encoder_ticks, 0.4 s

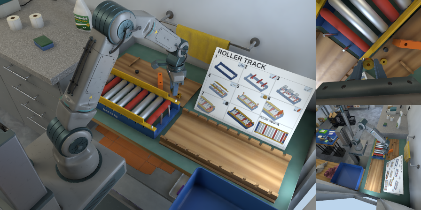R joints 16 28 5 104 -3 48 -146, 545 -101 116, 0 1 -100, 68 73 0, 29. Torso joints 476. Base. Camera -247 -539 912, 59 39 -70, 56 -83 1
2228,2364,2106,3235,2016,2596,384,29,476,0,0,2048

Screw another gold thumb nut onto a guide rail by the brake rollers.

2276,2384,2134,3247,1991,2566,241,0,476,0,0,2048
